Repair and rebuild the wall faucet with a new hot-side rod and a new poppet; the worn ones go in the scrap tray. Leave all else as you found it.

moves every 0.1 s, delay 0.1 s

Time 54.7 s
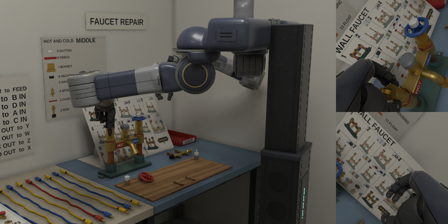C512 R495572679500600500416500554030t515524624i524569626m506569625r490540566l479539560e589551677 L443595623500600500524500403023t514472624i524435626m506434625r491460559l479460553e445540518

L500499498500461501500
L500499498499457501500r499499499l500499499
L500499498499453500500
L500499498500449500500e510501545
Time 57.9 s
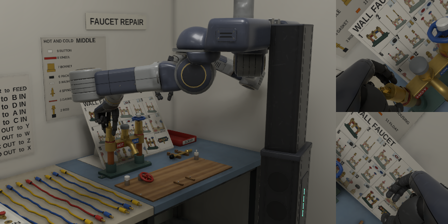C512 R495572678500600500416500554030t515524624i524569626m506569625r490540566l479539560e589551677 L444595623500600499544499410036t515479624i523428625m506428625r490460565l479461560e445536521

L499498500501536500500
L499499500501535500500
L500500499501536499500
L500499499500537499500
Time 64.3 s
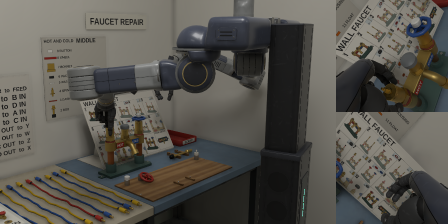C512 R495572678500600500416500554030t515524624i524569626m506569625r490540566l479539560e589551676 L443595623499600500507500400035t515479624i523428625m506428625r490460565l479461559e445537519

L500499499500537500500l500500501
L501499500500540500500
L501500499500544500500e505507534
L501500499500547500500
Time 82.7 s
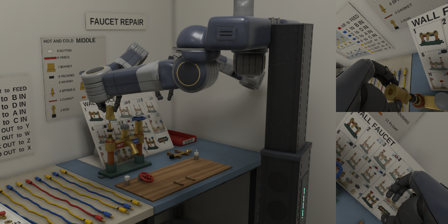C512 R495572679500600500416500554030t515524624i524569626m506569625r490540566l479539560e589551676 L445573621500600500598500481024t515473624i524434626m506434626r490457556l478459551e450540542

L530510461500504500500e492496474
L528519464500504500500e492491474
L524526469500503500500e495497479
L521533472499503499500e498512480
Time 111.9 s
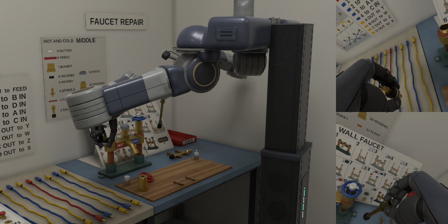C512 R499566658479598503452487587003t514539625i525559626m506554624r490543556l478542551e585542679 L447593572500600500592500461011t515468624i524441626m506442626r490457555l478459551e454546484

R535508540500517504500e551515483
R534507540500516504500e547514479
R534507539499516504500e544513477
R534507539499516505500e538513474
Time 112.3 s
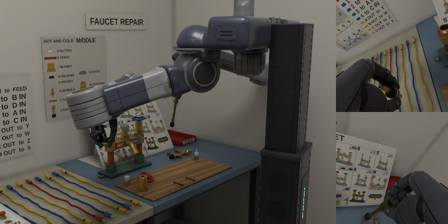C512 R513570676474596507476486596003t514539625i525559626m506554624r490543556l478542551e606549670 L447593572500600500592500461011t515468624i524441626m506442626r490457555l478459551e454546484

R533507540500516505500e531514474
R530508540500517504500e523510480
R523508540499517504500e511509488
R514509541499516505500e500510495
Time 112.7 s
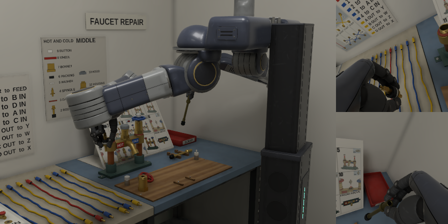C512 R525573692470595512498487599003t514539625i525559626m506554624r490543556l478542551e616553662 L447593572500600500592500461011t515468624i524441626m506442626r490457555l478459551e454546484

R503510542500516505500t505514496m501499500e489508505 Lt504484494
R494510542500516504500e479505514
R485511542500516504500e469505519
R479511543500517505500e462503521
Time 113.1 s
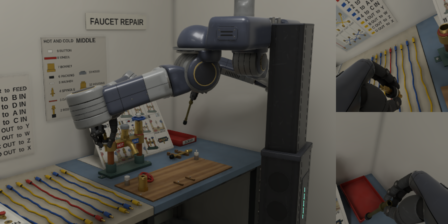C512 R527578711467593518523489597003t515539625i525559626m506555625r490543556l478542551e612556664 L447593572500600500592500461011t516468624i524441626m506443625r490457555l478459551e454546484

R475511543500517505500e458500522
R474511543500516505500e456498520
R474511542500516505500e454498517
R475511541500516505500e452495515
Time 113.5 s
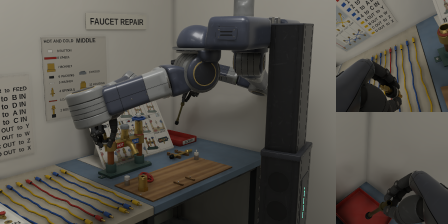C512 R516584733467591525549494587003t516539625i525560626m506554625r490543556l478542551e591556674 L447593572500600500592500461011t516468624i524441626m506443625r490457555l478459551e454546484

R477513537500515504500t503514495
R479514534500514504500
R481516530500513504500
R483516525501511504500
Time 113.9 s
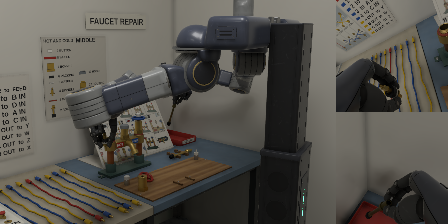C512 R507590748468590530565498576003t516539625i525560626m506554624r490543556l478542551e576555677 L447593572500600500592500461011t516468624i524441626m506443625r490457555l478459551e454546484

R490509513501507502500
R496501503
Lt502484495i498512495
Rt502514495m500501500
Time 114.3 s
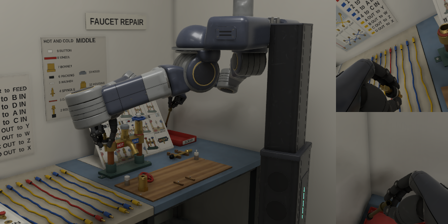C512 R503596756469589534573500568003t516538625i525560626m506554624r490543556l478542551e565554677 L447593572500600500592500461011t516468624i524441626m506443625r490457555l478459551e454546484

hold
hold
R499498498
R498498497
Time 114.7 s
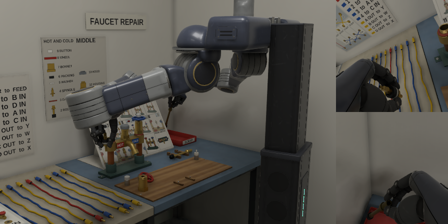C512 R502595756469589534573500568003t515539625i525560626m506555624r490543556l478542551e565554677 L447593572500600500592500461011t516468624i524441625m506443625r490457555l478459551e454546484

R499498497
hold
hold
hold
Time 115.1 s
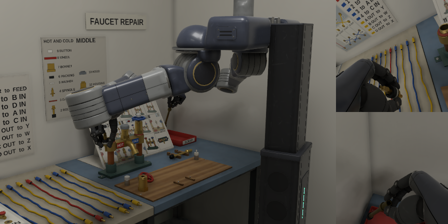C512 R502595755469589534573500568003t515539625i525560626m506555624r490543556l478542551e565554677 L447593572500600500592500461011t516468624i524441625m506443625r490457555l478459551e454546484

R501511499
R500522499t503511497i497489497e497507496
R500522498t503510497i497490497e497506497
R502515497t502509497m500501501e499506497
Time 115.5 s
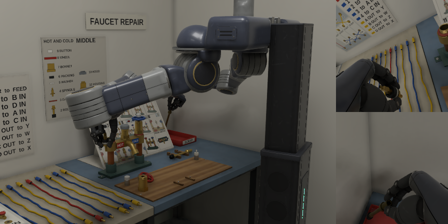C512 R502600755468589534573500568004t515539625i525560626m506555624r490543556l478542551e564556676 L447593572500600500592500461011t516468624i524441625m506443625r490457555l478459551e454546484

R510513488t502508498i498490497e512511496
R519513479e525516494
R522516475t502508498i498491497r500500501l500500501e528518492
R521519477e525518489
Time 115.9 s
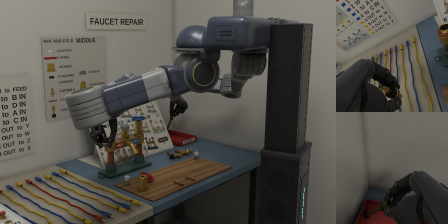C512 R507608750468588534573500568005t515538625i525560627m506556625r490543556l478542551e573563673 L447593572500600500592500461011t516468624i524441625m506443625r490457555l478459551e454546484

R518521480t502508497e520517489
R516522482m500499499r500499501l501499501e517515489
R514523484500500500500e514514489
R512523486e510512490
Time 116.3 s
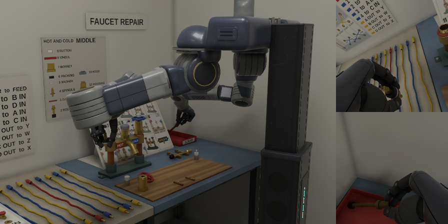C512 R514616742468588535573500568006t515537625i524559626m506557626r490542557l478541552e580568670 L447593572500600500592500461011t516468624i524441625m506443625r490457555l478459551e454546484

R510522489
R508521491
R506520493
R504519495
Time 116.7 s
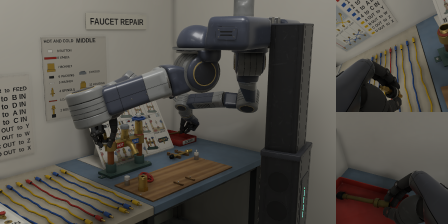C512 R518626738468588535573500568006t515536625i524559626m506556625r490542558l479541553e584573665 L447593572500600500592500461011t516468624i524441625m506443625r490457555l478459551e454546484

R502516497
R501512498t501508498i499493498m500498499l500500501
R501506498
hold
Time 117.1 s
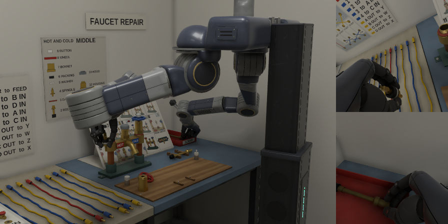C512 R519634736468588535573500568003t516539625i524558626m506555624r490542558l479541553e583576663 L447593572500600500592500461011t516468624i524441625m506443625r490457555l478459551e454546484

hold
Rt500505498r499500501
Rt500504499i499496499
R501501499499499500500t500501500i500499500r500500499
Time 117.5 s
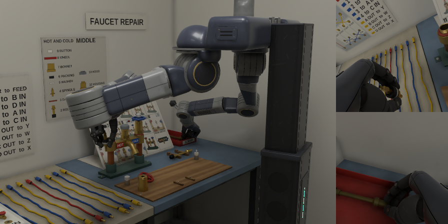C512 R519634736468588535573500568001t516540624i524558626m506554624r490542558l478541553e583576663 L447593572500600500592500461011t516468624i524441625m506443625r490457555l478459551e454546484

Rt500499500i500501500m500501500r501500499
Rt500498500i500502500m500503500
R500500499500501500500t500497499i500503499m500504500
R501499499t500495500i500504499m500505500
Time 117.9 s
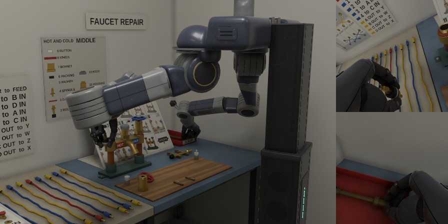C512 R519634736468588534573500569005t516538625i525560626m506556624r491542558l478541554e583576663 L447593572500600500592500461011t516468624i524441625m506443625r490457555l478459551e454546484

R502495497t500488500i500509499m500510501r500499503l500499502e502497502
R506484493t500490500i499507500m500508501r500497503l501498503e510496501
R509475489500499500500i499503500r499499506l501498503e516496499
R509475486500495500500i499499500l501499502e520498496
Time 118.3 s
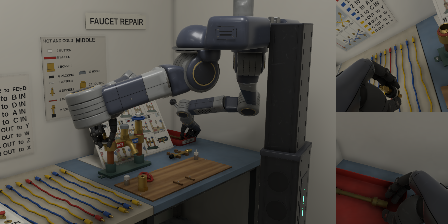C512 R521630735468588534573500568024t515528624i524568625m506566625r491540561l479539556e588575663 L447593572500600500592500461011t516468624i524441625m506443625r490457555l478459551e454546484

R507480486500491501500l500500502e523498494
R504486486500486501500i500499500r500500502
R503489487500483501500l500500501 Lt501484495
R502491487500481501500r500500501l500500501
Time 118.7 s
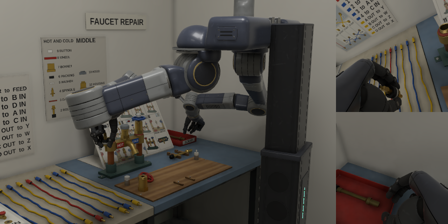C512 R523622728462588529561500579025t515526624i524567625m506566625r490540565l479539558e599575659 L447593572500600500592500461011t516468624i524441625m506443625r490457555l478459551e454546484

R502491486500481501500e526492492
R502491485500481501500l500501501e525489493
R502492485500481501500e524488493
R502494485500481501500e523487493
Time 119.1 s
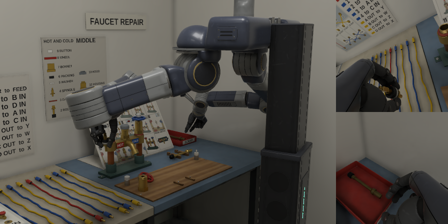C512 R523619723455588518540501592025t515526624i524567625m506566625r490540566l478539559e607572656 L447593572500600500592500461011t515469624i524442625m506443625r490457555l478459551e454546484

R502496485500482501500e521486494
R503498485500482501500e520483496
R503500486500481501500
R503501486500481501500
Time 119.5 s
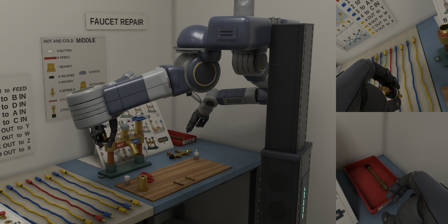C512 R524618715451587504509501600025t515526624i524567625m506566625r490540566l478539560e619564653 L447593572500600500592500461011t515469624i524442625m506443625r490457555l478459551e454546484

R502502486499481501500 Lt503484495
R502504486499481501500e510465511
R503505487500481501500e505459516
R503506487500481502500e498453521
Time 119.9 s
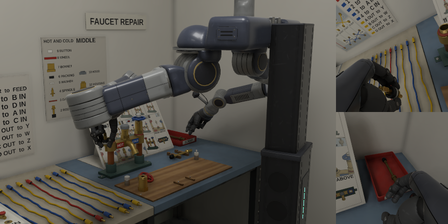C512 R525619709451586489480502598025t515526624i524567625m506566625r490540566l478539560e623549657 L447593572500600500592500461011t515469624i524442625m506443625r490457555l478459551e454546484

R502507485500482502500e484440531
R502508485500482501500e462428541 Le500501500
R503507487500482501500e446435539
R503504491501482501500e458462524
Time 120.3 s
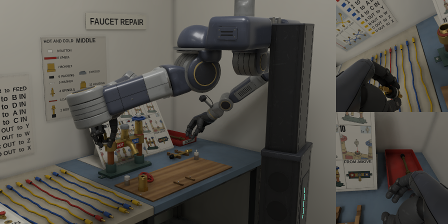C512 R526623703455586476454501589025t515526624i524567625m506566625r490540566l478539560e610523672 L447593572500600500592500461011t515469624i524442625m506443625r490457555l478459551e454546484

R502506486500481501500e480490510
R503508483499481501500e493505504
R503508485499483501500e495508503
R502505491499489500500e497506502
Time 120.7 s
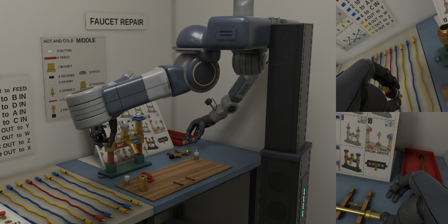C512 R527626698461585465434500575025t515526624i524567625m506566625r490540566l478539560e605521674 L447593572500600500592500461011t515469624i524442625m506443625r490457555l478459551e454546484

R500502496500496500500e499504501
hold
R501499499 Lt504484495i497512495
hold
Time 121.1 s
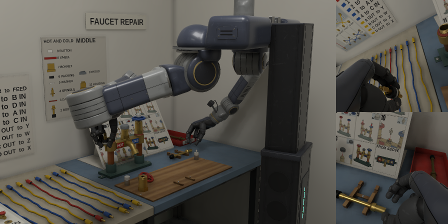C512 R527627695464585461427500568025t515526624i524567625m506566625r490540566l478539560e604523675 L447593572500600500592500461011t515469624i524442625m506443625r490457555l478459551e454546484

hold
R501499499
hold
R501499499
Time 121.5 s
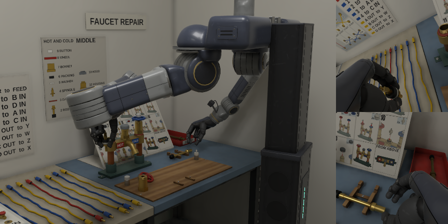C512 R528627695464585461427500568025t515526624i524567625m506566625r490540566l478539560e605523675 L447593572500600500592500461011t516469624i524442625m506443625r490457555l478459551e454546484

hold
hold
R497507495
R493515492e503519500
R492517491e504522498
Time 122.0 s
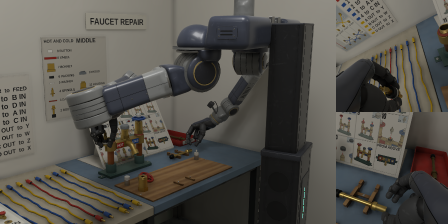C512 R526630694464585461427500568025t515526624i524567625m506566625r490540566l478539560e605527674 L447593572500600500592500461011t516469624i524442625m506443625r490457555l478459551e454546484

R494513493
R496510494 Lt501483495i498512496
R497507495
hold
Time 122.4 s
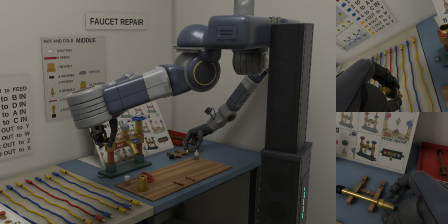C512 R524635691464585461427500568025t515526624i524567625m506566625r490540566l478539560e605532674 L447593572500600500592500461011t515469624i524442625m506443625r490457555l478459551e454546484

R500500499
Rm500501501
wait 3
R500500499
Rm501502501e493497504
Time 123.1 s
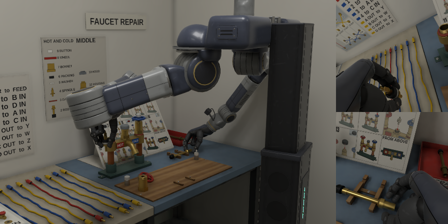C512 R524635691464585461427500568025t515526624i524567625m506566625r490540566l478539560e605533674 L447593572500600500592500461011t515469624i524442625m506443625r490457555l478459551e454546484

hold
R500500499500499500500t500504500i500496500m500496500e492496504
R500499499500498500500e494497503
R500500499500498500500t499504500i500495500m499495500
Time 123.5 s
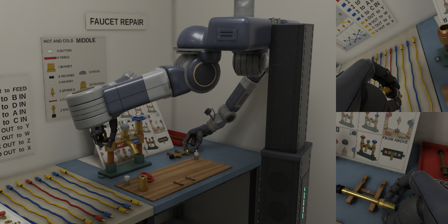C512 R524635691464585461426500567019t516529624i524564625m507563625r490540566l478539560e603531675 L447593572500600500592500461011t515469624i524442625m506443625r490457555l478459551e454546484

Rt499504500i500495500m500495500
R501500498500501500500i500495500e504503498
R501500498500503500500t500504500i500495500m500495500e507507496
Rt500499500i500500499m500495500e507504496
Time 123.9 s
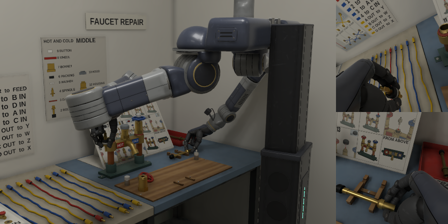C512 R524635692464585461427500568012t515532624i524560626m507559625r490540566l478539560e605532675 L447593572500600500592500461011t515469624i524442625m506443625r490457555l478459551e454546484

R501500499500499500500t500502499i500498499m500499499
Rt501507498i499496499m500498498r500500499l501500499
R501500498500500500500t501512497i499494499m499496498r500500497l501500497
R500499498500501500500
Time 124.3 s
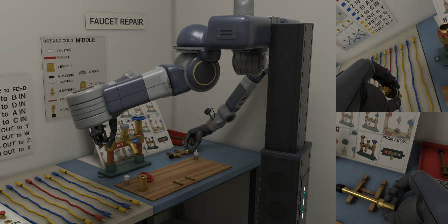C512 R524635692464585461427500568010t515534624i524558625m507558625r490540565l479539558e605532674 L447593572500600500592500461011t515469624i524442625m506443625r490457555l478459551e454546484

R500500499500500500500t501511497i499494498m499495498r500500497l501500497 Lt503483495
R500500499500499500500m500494497r500500497l501500498
Rl500500498
R500497499r500500497l500500498
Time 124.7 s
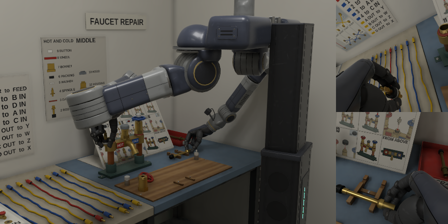C512 R524635691464585461426500568009t515534624i524558625m507558625r490540561l479539555e605532674 L447593572500600500592500461011t516469624i524442625m506443625r490457555l478459551e454546484

R500488498
R498478495t500511496r500501497l500501498
R494469492
R490464489
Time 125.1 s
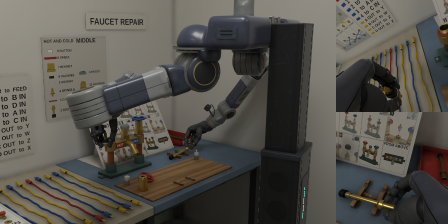C512 R523629690464585461426500568008t515534624i524557625m507558625r490540558l479540553e605528674 L447593572500600500592500461011t516469624i524442625m506443625r490457555l478459551e454546484

R487463485i499497499r500501499l500501498
R484466481
R481470479
R481476479502500498500m499493497r499501499
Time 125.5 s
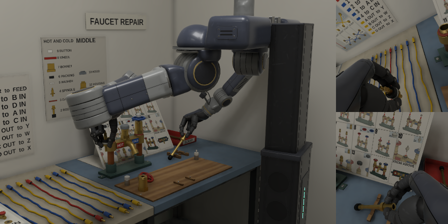C512 R516613683464585461426500568006t516536623i523555624m507558625r490541557l478541551e606514673 L447593572500600500592500461011t516469624i524442625m506443625r490457555l478459551e454546484

R483482481507500494500
R485487482511500490500
R486490482513500487500
R485491482514500487500e476496509
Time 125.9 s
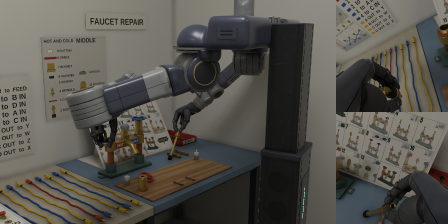C512 R509607675477594474427500568005t516536623i523554624m506558625r490542556l478541551e601510674 L447593572500600500592500461011t516469624i524442625m506443625r490457555l478459551e454546484

R484493483513500488500t498509497r500501499e470498511
R485495483513500488500e460500511
R485496482514500487500e456505512
R487493484512500489500e463508509
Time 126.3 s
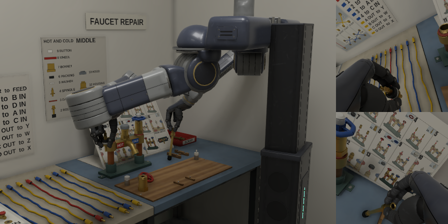C512 R503605669495600494427500568005t516536623i523554624m506558625r490543556l478541551e586510679 L447593572500600500592500461011t516469624i524442625m506443625r490457555l478459551e454546484

R494485491506500494500e486503503
R500482497e503498499
R502488500e506498499
Rt497509497i501500500m500492496
